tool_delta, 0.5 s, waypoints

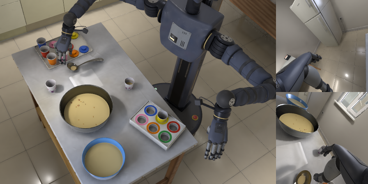R -304 1365 1227, 1 100 0, -36 0 -93, 68, tips 15 5 125, 24 88 125, 6 88 125, -10 41 66, -21 39 59. L 389 1184 613, 0 100 0, 17 0 99, 96, tips 15 12 123, 21 -106 124, 4 -106 125, -13 -107 122, -28 -104 102. Base. Camera 1522, 6 80 59, 100 -8 0

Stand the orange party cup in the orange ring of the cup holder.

R370464524500499502499i500500500m500500500l500500500 L500500500 B500500500
